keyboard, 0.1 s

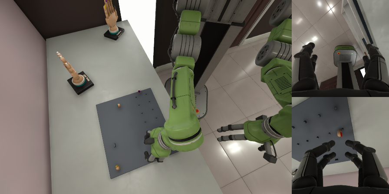R 12 560 80, -29 96 -1, 4 0 -100, 25, tips 19 -20 146, 18 21 147, -18 20 147, -18 -21 147. L 360 537 107, 0 100 0, -97 0 24, 126, tips 18 74 147, 18 -74 147, -18 -74 147, -18 74 147. Base. Camera 638, -1 87 48, 100 1 0

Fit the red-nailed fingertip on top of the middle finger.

R> f5 w1
